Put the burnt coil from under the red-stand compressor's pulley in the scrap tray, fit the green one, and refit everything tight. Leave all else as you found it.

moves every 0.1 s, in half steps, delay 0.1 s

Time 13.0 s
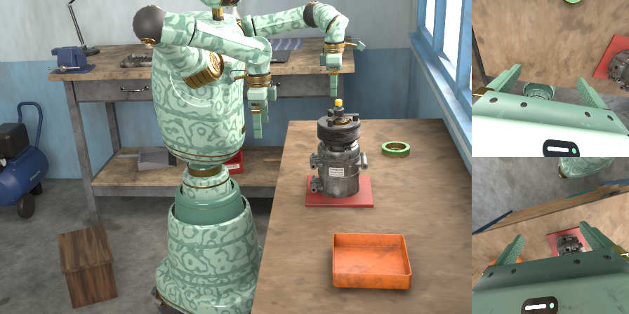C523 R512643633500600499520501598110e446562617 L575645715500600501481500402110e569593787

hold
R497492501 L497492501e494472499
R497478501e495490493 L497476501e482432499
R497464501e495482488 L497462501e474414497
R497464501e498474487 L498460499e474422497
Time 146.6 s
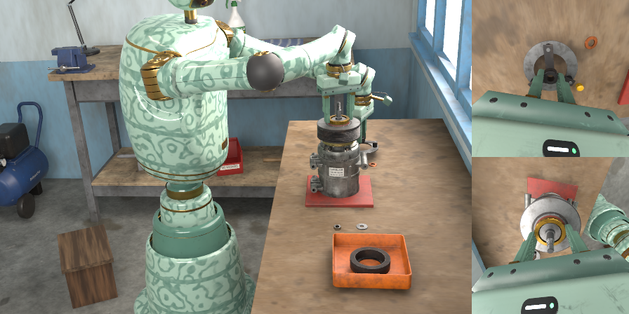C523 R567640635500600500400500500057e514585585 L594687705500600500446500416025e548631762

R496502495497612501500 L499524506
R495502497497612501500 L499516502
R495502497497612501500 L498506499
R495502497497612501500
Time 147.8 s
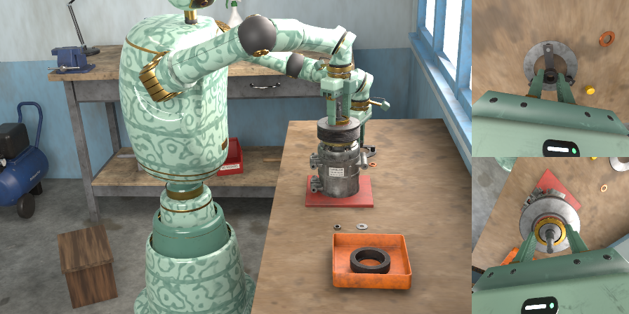C523 R567640634501600501584498554057e511568591 L593692707500600500445500416025e547633762

R496502500496564502500
R496502500498522503500
hold
hold
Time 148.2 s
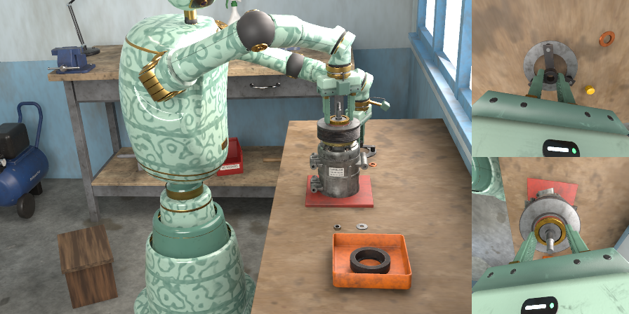C523 R567640634501600501599498517057e511565592 L593692707500600500445500416025e547633762

R496502500499476502535 L498500499
R496502500499450502500 L498500499500500500519
R497502501501418503500
R499498502501394503500
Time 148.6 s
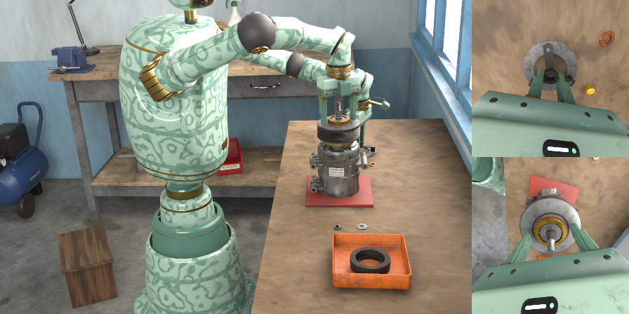C523 R566640634501600501591499542092e511569590 L593692707500600500445500416042e547633762

R498498499502384501500
R497498501502382501500
R497500501500382500500
R499500502500382500500 L498496499
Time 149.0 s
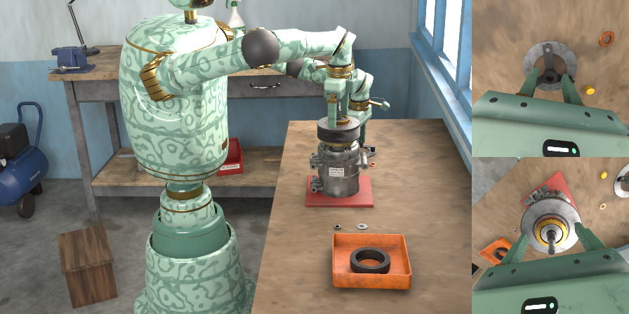C523 R566640634500600501526500597092e513578587 L593692707500600500445500416044e547633762

R499500502502382501500 L498476499
R500498500502382501500 L500458493500500500496
R498498499502384501500 L507462467
R498500499502382501500 L512476440
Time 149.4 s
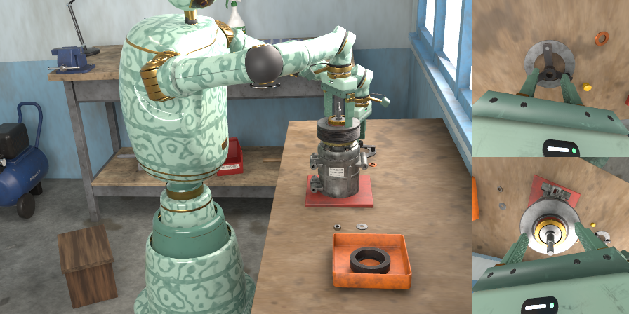C523 R566640635499600500441500580092e514587585 L594686705500600500446500416040e549630760

R500502500502382501500 L515488426
R500500500501382498500 L515496421
R499498502501384498500 L515502421
R497498501500382500500 L514506423
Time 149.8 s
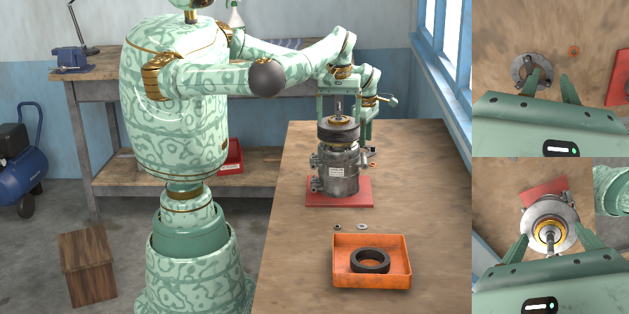C523 R566640634500600500400500504092e515595585 L597684689499600501445500416040e552628743

R499500502500382500500 L511520444
R499500502502384501500 L507530467499500497500
R499500502502384501500 L503524488
R499498502500382500500
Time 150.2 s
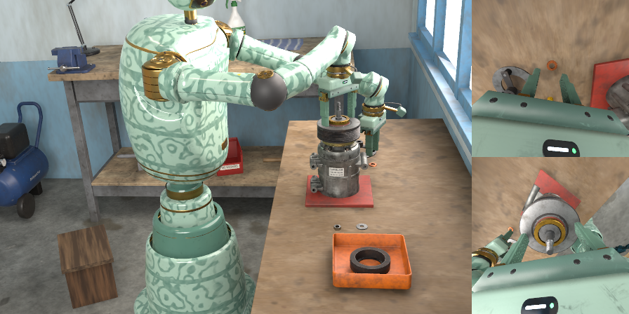C523 R566640634500600500434500424092e516603586 L599689678500600501445500416040e551629732

R497498501501382498500
R497500501500382500500e502526508
R500500500500382500500e501510503
R500500500500392500460e500502500
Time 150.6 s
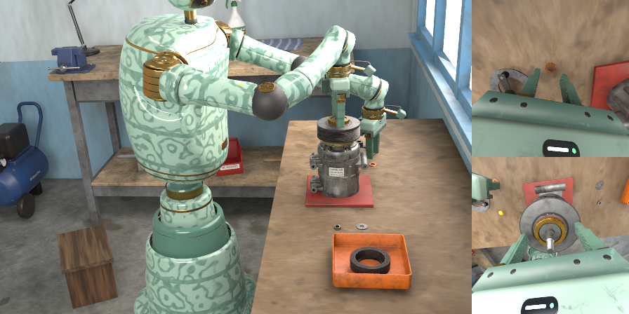C523 R566640635500600500519500402092e516608587 L599690678500600500445500416040e551629732

R498498499500434500460
R497498501500476500460
R499500502500496500487
hold
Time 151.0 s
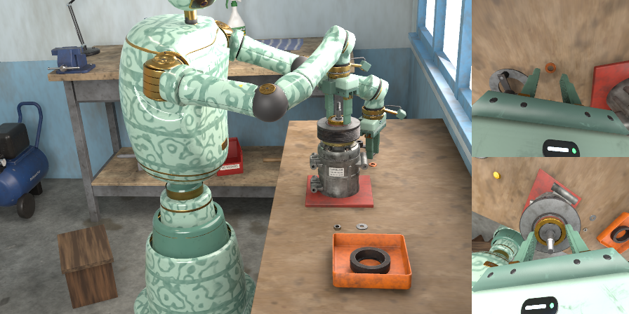C523 R566640634501600500557499418057e516608587 L599690678500600500445500416040e551629732

hold
R497500501500548500500 L501530498
R497500501500596500500 L504556498499498502500
R497500501500612500500 L503548499
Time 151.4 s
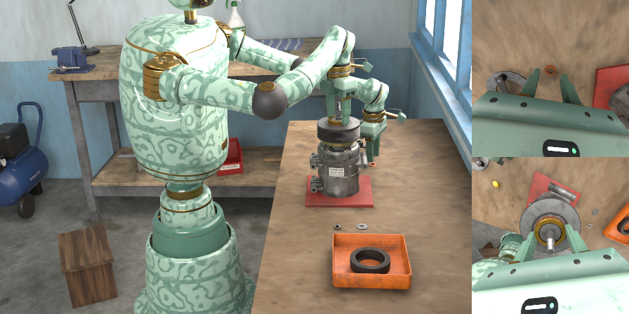C523 R566640634501600500525500403057e516605586 L599696678499600500446500416040e550631730

R498502499500614500500 L501522498498500499471
R498502499500614500500 L498508499
R498502499499614502500 L498508496500500500500
R498502499499614502500
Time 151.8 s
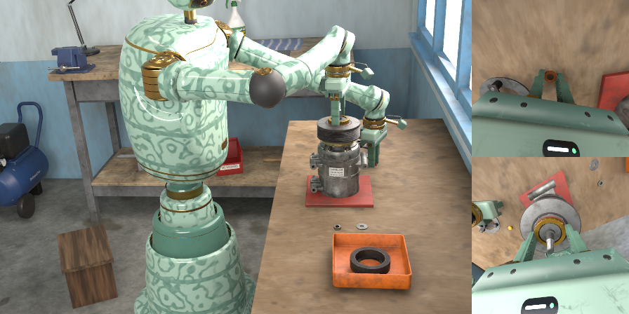C523 R566640635501600500443500418057e515596585 L600698678500600500446500416023e549631728

R498502499497612501500
R498502499497614501500
R497502498499612502500
R497502498499614502500
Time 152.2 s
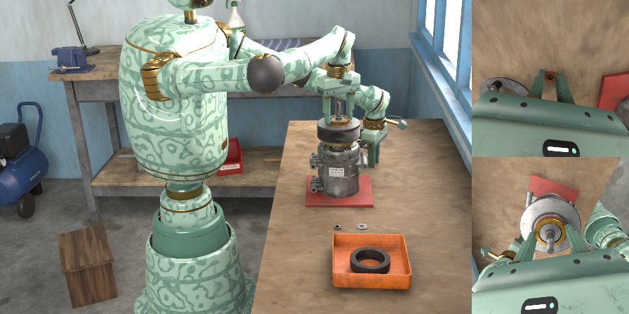C523 R567640635501600500401501489057e514588585 L600698678500600500446500416023e549631728

R497502498497614501500
R495502497497614501500
R495502497499612502500
R495502497499612502500
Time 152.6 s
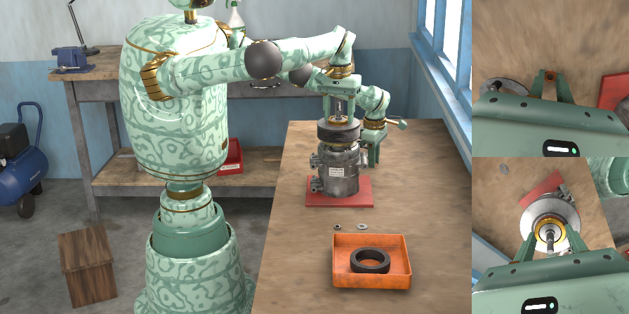C523 R567640635501600501426500568057e513580586 L600698678500600500446500416023e549631728

R495502497496614502500
R495502497496614502500
R495504497497612501500
R495504497497612501500
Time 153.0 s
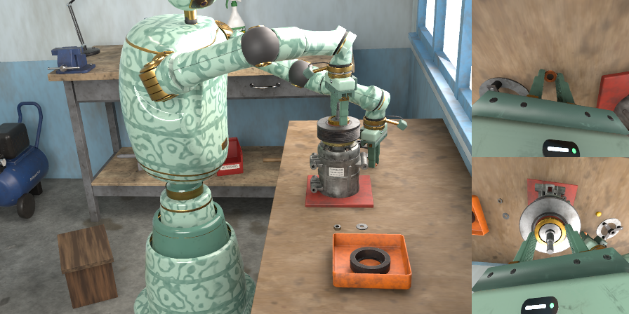C523 R567640635501600501503499600057e512572589 L600698678500600500446500416023e549631728

R494504499496614502500
R494504499496614502500e497484510
R494504499496612502500e502502501
R494504499498612503500e502502501
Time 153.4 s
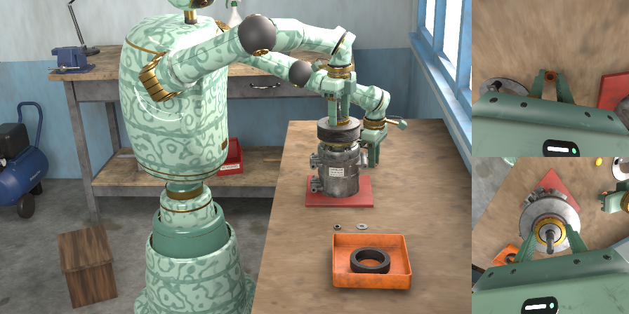C523 R567640635501600501577498563057e511568591 L600698678500600500446500416023e549631728

R496504500498604503500
R496504500498566503500
hold
hold
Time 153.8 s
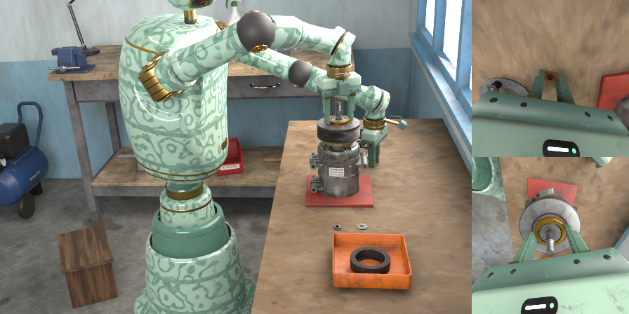C523 R567640635502600501598498518057e511566592 L600698678500600500446500416023e549631728

R496502500498500503500
hold
hold
R496502500501478503535 L496480500
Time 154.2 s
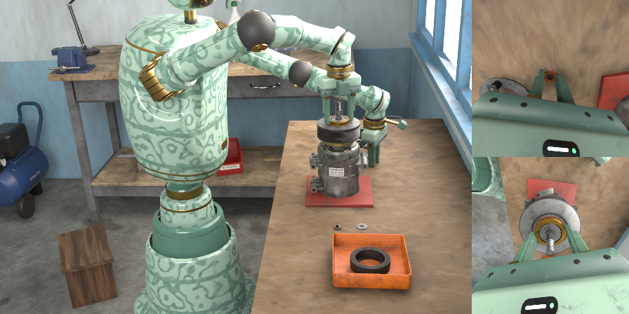C523 R567640635502600501598498518057e511565592 L600698678500600500446500416023e549631728

R496502500501450503500 L497452501500504500500
R497500501499420502500 L501428503500520500500
R497500501499396502500 L500420504500538500500
R500500500502384501500 L501418505500546500500
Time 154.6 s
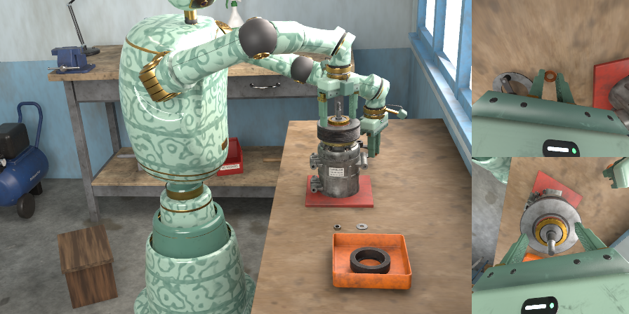C523 R566641634500600500573500568092e512571589 L600685678501600500434500425023e552627733

R500500500502382501500 L505418507500548500500
R497500501502382501500 L507418508501550503500
R497500501502382501500 L506418510502550501500
R500500500500382500500 L506418510500550500500
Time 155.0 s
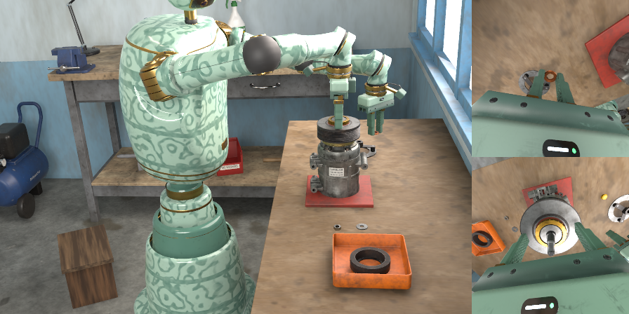C523 R566641634499600501492499600092e513581586 L601667680500600500411500454023e555619735

R500498500500382500500 L504420509500550500500
R497498501502384501500 L504420509500550500500
R497500501502384501500 L507420508500548500500
R499500502500382500500 L507418508502548501500
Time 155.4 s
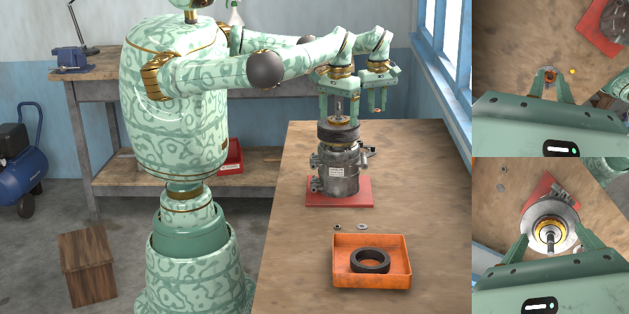C523 R566640634499600500418499557092e514589585 L603649682500600499400500491023e556610735

R499500502500382500500 L504418509502550501500
R499500502502382501500 L504420509500550500500
R499500502502382501500 L506420510499548497500
R498500499501384498500 L505426507501544498500e499442495
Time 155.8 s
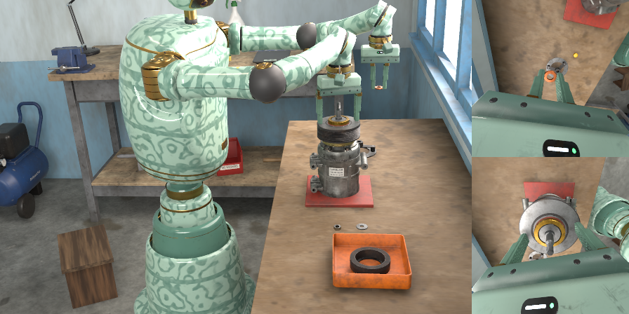C523 R566641635499600500404499471092e515597585 L605631684500600500404500529023e557600733

R498500499501382498500 L505438507500536500500e498442496
R498498499500382500500 L502464504500520500500e497466498
R499498502500384500500 L501488503
R501500503500384500500
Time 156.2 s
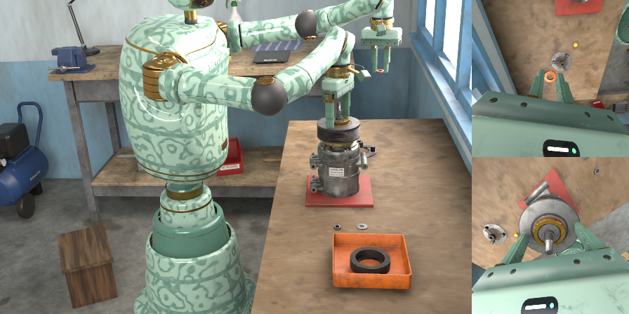C523 R566640634500600500463500407092e516605586 L605623685500600500411500545023e557591733

R499500502500382500500e502524508 L497500501500500500500
R498500499500382500500e498506499
R498500499500392500460e500502500
R500498500500432500460
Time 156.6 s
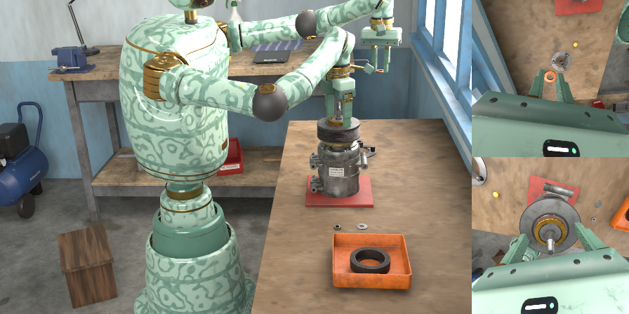C523 R566641634501600500547499412086e516608587 L605623685500600500411500545023e557592733

R499500502500476500460
R497500501500498500489
hold
hold
R497500501500548500500
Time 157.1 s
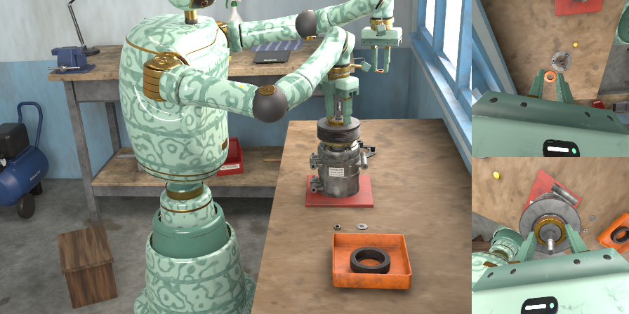C523 R566641634501600500556499417056e516609587 L605623685500600500411500545023e557592733

R497500501500596500500
R497500501500612500500
R497500501499614502500
R498500499499614502500
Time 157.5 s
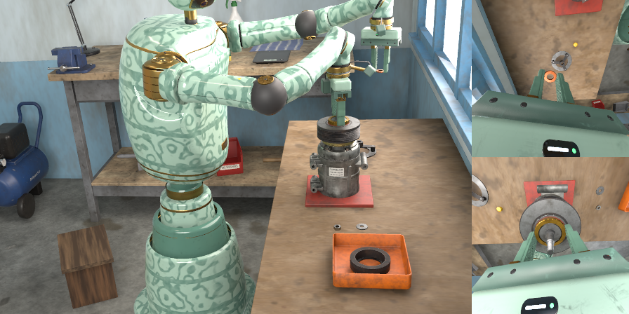C523 R566641635501600500483500402056e515601585 L605623685500600500411500545023e557592733

R498500499499614502500
R498500499497614501500e497468498
R497502498497612501500
R497502498497612501500
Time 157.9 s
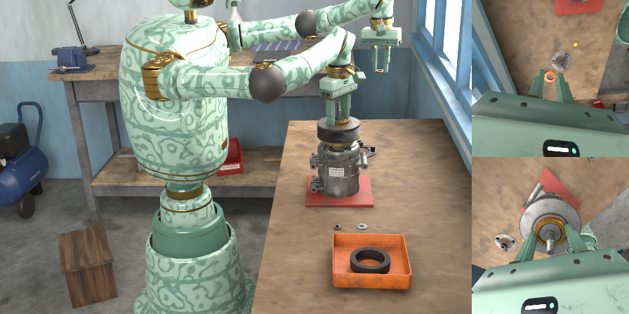C523 R566641635500600500414500449056e515593584 L605623685500600500411500545023e557592733

R497502498497612501500
R497502498497612501500
R497502498497612501500
R495502497496612502500
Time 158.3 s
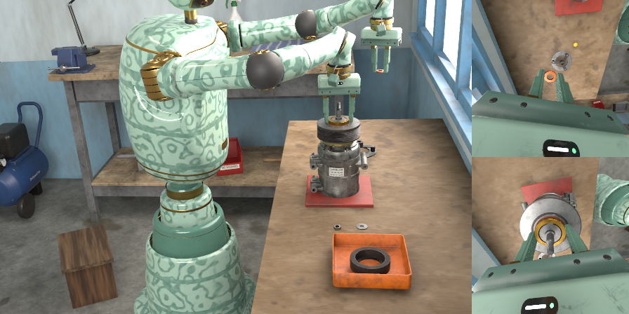C523 R567641635501600501405500531056e514585585 L605623685500600500411500545023e557592733

R495502497496612502500
R495502497497614501500 L498498499
R495502497497614501500
R495502497497612501500 L498498499
